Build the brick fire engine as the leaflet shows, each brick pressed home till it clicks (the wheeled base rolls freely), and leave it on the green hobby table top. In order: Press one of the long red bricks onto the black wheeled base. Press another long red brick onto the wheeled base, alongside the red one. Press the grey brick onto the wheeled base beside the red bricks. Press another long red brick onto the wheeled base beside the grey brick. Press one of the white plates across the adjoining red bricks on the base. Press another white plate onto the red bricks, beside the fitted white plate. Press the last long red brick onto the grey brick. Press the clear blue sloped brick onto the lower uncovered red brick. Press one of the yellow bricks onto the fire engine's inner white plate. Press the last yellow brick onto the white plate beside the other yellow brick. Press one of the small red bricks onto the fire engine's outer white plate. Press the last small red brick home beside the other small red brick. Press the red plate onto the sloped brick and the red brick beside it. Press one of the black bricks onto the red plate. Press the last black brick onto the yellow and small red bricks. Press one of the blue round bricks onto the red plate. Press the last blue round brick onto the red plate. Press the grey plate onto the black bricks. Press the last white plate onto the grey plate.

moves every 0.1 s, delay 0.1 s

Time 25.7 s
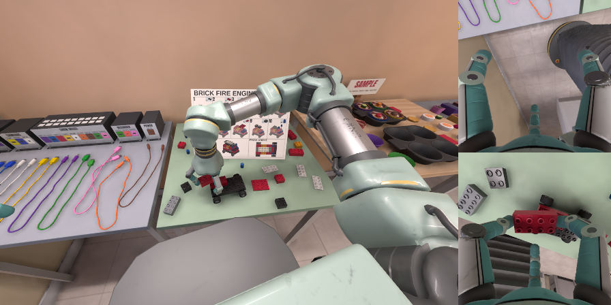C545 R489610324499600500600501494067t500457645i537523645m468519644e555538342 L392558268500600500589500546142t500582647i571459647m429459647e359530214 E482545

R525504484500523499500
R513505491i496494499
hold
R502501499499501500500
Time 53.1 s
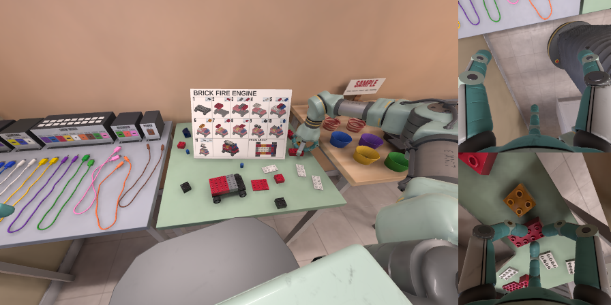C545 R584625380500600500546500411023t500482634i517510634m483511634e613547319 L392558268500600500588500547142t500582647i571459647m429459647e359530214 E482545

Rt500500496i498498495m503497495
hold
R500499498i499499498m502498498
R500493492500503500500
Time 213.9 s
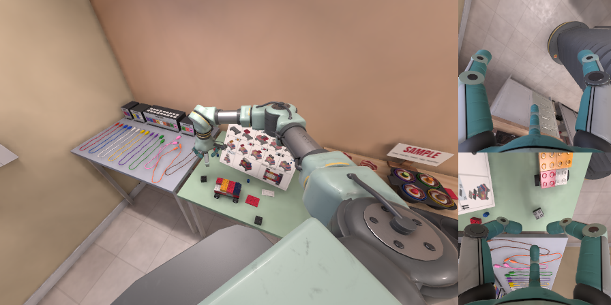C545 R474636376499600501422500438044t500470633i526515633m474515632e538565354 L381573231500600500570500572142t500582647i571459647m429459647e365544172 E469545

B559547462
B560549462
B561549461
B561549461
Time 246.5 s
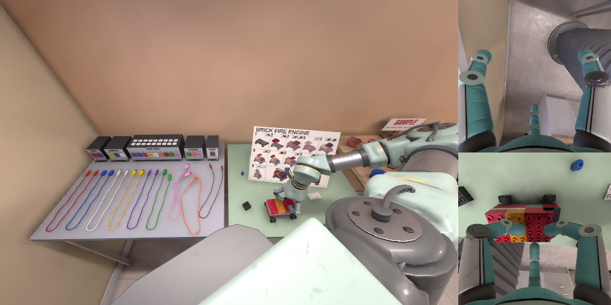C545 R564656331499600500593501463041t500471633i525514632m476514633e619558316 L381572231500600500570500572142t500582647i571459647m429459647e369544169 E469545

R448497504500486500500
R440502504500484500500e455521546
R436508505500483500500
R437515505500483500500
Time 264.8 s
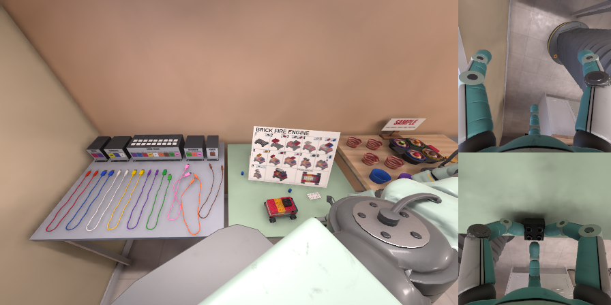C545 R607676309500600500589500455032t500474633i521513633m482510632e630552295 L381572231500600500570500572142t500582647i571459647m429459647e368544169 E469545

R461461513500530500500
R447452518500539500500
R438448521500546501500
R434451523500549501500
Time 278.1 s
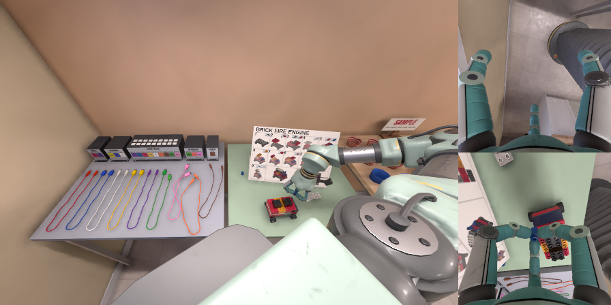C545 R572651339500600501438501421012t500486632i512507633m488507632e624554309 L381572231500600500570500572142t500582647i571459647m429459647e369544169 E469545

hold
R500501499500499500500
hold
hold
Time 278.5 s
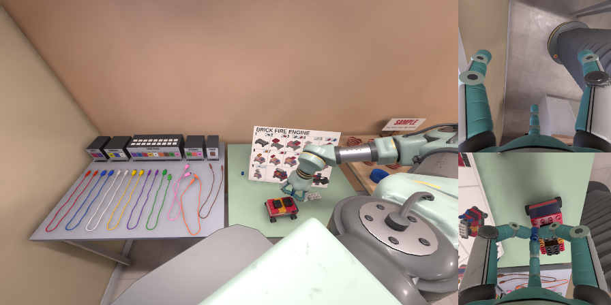C545 R570651338500600500441500419012t500486632i512507633m488507632e623555309 L381572231500600500570500572142t500582647i571459647m429459647e369544169 E469545

hold
hold
Rm502498498
hold
R500499499
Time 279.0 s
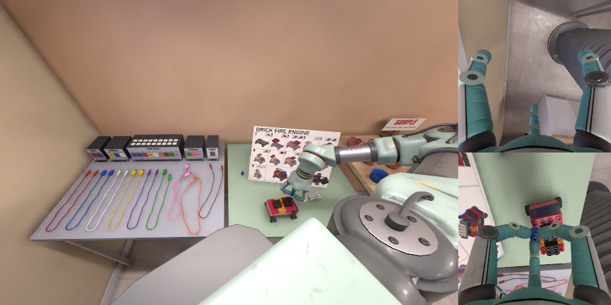C545 R570651338500600500441500419012t500485632i512507633m488507632e623555310 L381572231500600500570500572142t500582647i571459647m429459647e369544169 E469545

hold
hold
R500501499
R500504499500500499500
R500509498500500498500
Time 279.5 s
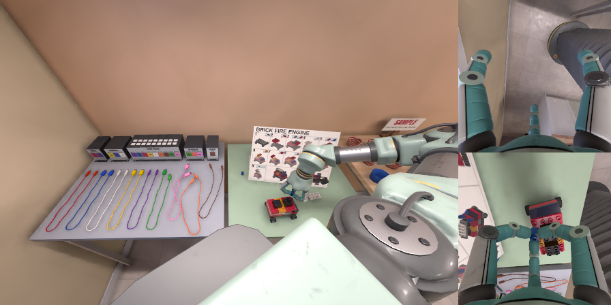C545 R570651338500600500441500419012t500485632i512507633m488506632e623555310 L381572231500600500570500572142t500582647i571459647m429459647e369544169 E469545

R500512498500500497500
R500511498
R500508499
R500505499
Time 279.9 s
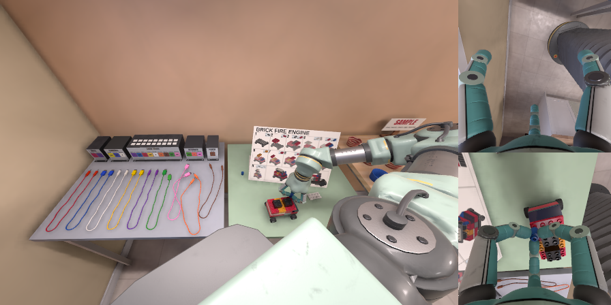C545 R570655338503600500441502419012t500485632i512507633m488506632e621556313 L381572231500600500570500572142t500582647i571459647m429459647e369544169 E469545

R501503499
R501503499
R501502499i498497498m502500499
hold
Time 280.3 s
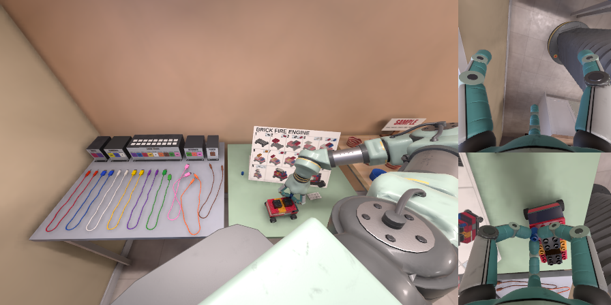C545 R570657338503600500441502419012t500485632i512507633m488506632e620557314 L381572231500600500570500572142t500582647i571459647m429459647e369544169 E469545

R500500499
hold
R500500499
hold
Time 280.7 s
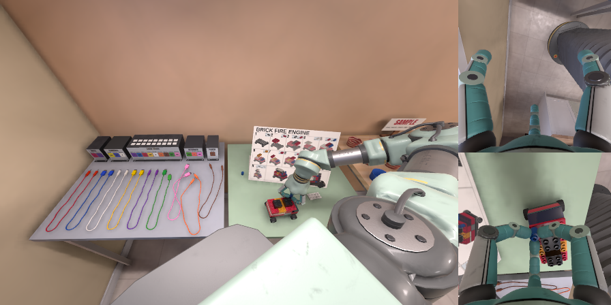C545 R570657338503600500441502419012t500486632i513506633m488507632e620557314 L381572231500600500570500572142t500582647i571459647m429459647e369544169 E469545

hold
hold
Rt500501500i499499499m501499500
Rt500500501i499500500m501500500
Rt500498500i501501500m499501500
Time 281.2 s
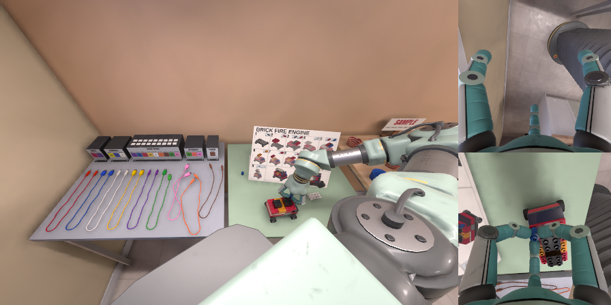C545 R570657338503600500441502419013t500485632i513507633m488507632e620557314 L381572231500600500570500572142t500582647i571459647m429459647e369544169 E469545

Rt500497500i503501500m497502500
Rt500496500i504502500m496502500
Rt500497500i504502500
hold
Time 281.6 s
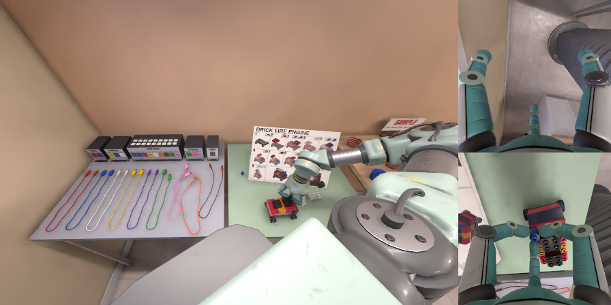C545 R570658338503600500441502419021t500481633i516508633m484509632e620557314 L381572231500600500570500572142t500582647i571459647m429459647e369544169 E469545

Rt500499500i501501500m498501500
R500496499i500501500
R500492499
R500488499
R501487499
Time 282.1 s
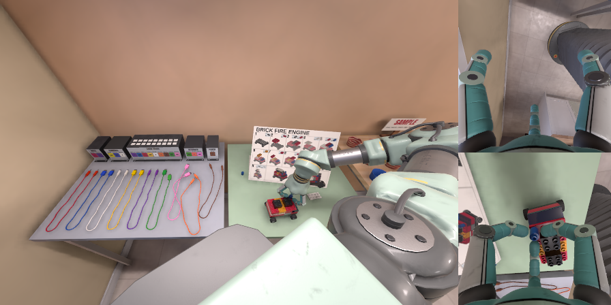C545 R570656337503600500441502419024t500480632i517510633m483510632e621556313 L381572231500600500570500572142t500582647i571459647m429459647e369544169 E469545

R501489499t500505500i495497499m504498500
R501493499500501501500
R500496500t500505500i495498500m504498500
R500498500500500502500t500504500i496498500m504498500
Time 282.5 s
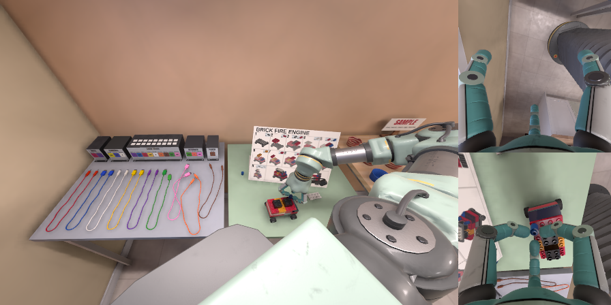C545 R570653338502600500441502420015t500485632i513507632m486508632e622555312 L381572231500600500570500572142t500582647i571459647m429459647e369544169 E469545

R500499500500500502500t500504500i496498500m504498500
Rt500504500i496497500m504498500
Rt500504500i496497500m504497500
R500501499500500501500t500504500i496497500m504497500
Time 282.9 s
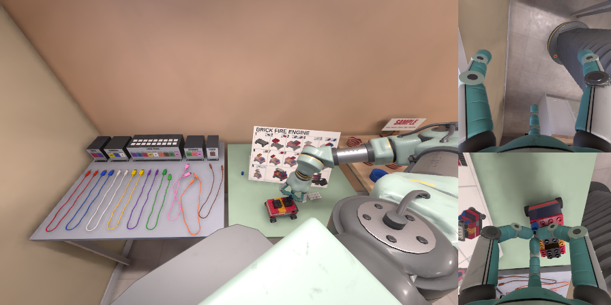C545 R570653338500600500440500420006t500490632i509505633m490506632e622555311 L381572231500600500570500572142t500582647i571459647m429459647e369544169 E469545

R500504499t500505500i495498500m504497500
R500507499t500505500i496498500m504498500
R501509499t500502499i497498498m503499498
R501511499t500504496i494496495m506497495
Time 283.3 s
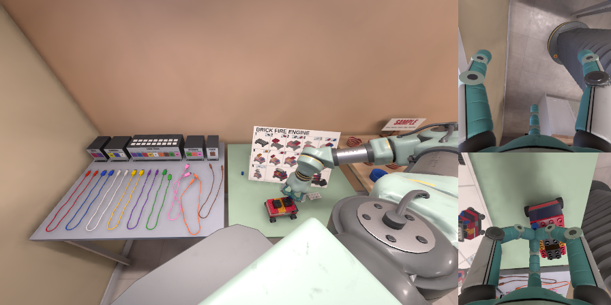C545 R570654338500600500440500420000t500493634i506504634m492504634e622556312 L381572231500600500570500572142t500582647i571459647m429459647e369544169 E469545

R501513498t500504497
R502514499
hold
R504513499
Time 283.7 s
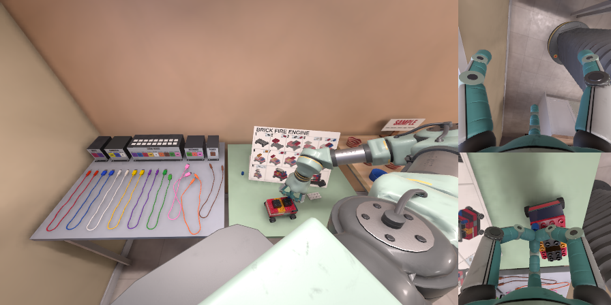C545 R570655339499600501441500420000t500493631i506505631m492505631e622556314 L381573231500600500570500572142t500582647i571459647m429459647e369544170 E469545

hold
hold
hold
hold
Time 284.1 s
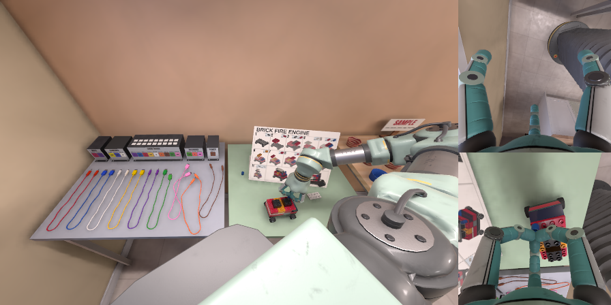C545 R570655339499600501441500420000t500493631i506505631m492505631e622556314 L382573231500600500570500572142t500582647i571459647m429459647e369544171 E469545

R504507498
R504502499
R503499499
R502498499t500503500
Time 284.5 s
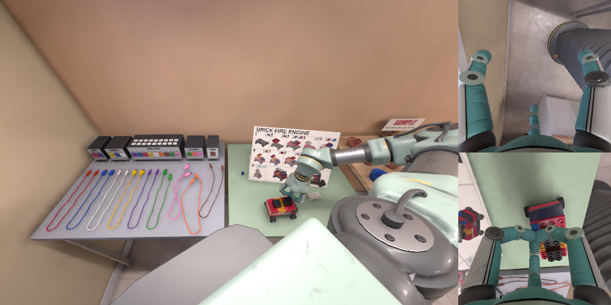C545 R570655338500600500440500420000t500494631i505504631m493504631e622556313 L381572231500600500570500572142t500582647i571459647m429459647e369544170 E469545

R501493498t500501500i498497499m504498499
R500488499t500497500i502500500m500501499
R495484502t500487501i512506501m490506500
R487484506500501499500t500487501
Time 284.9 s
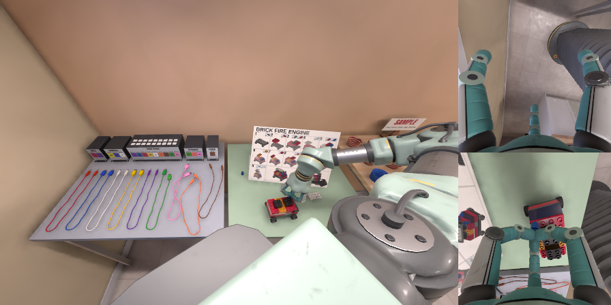C545 R570653338500600500441500420002t500491632i507504632m492504632e622555311 L381572231500600500570500572142t500582647i571459647m429459647e369544169 E469545

R473488514500502498500t500491500
R460492522500504497500
R447496530500505496500i502501500m498501500e456508555
R438497535500506495500e443508561
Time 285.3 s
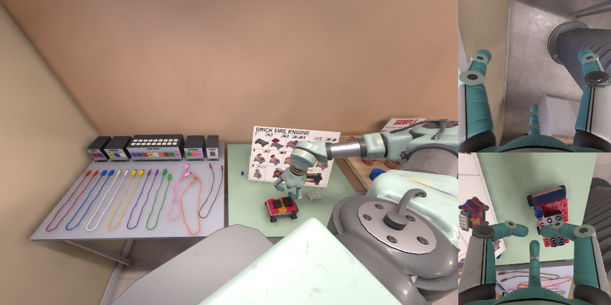C545 R561649343502600500438501421024t500480632i517510633m483510633e615558321 L381572231500600500570500572142t500582647i571459647m429459647e368544169 E469545

R434498537499506494500
R432498538499506495500
R432500537499506495500
R433501538500506495500
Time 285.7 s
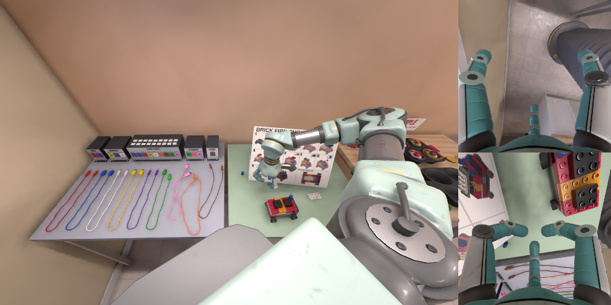C545 R539649355508600498433504426025t500480632i518510633m482510633e592560340 L382572231500600500570500572142t500582647i571459647m429459647e369544169 E469545

R437506539500506495500
R442512541499506495500e423511527
R456521541499506496500
R473529539499506496500
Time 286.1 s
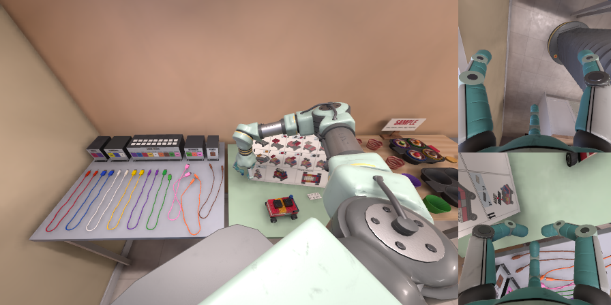C545 R518652369514599496428508431025t500480632i518510633m482510633e567564350 L382573231500600500570500572142t500582647i571459647m429459647e369544169 E469545

R494536535499506496500
R509538531499505496500
R520535524500505496500
R523530518500504497500
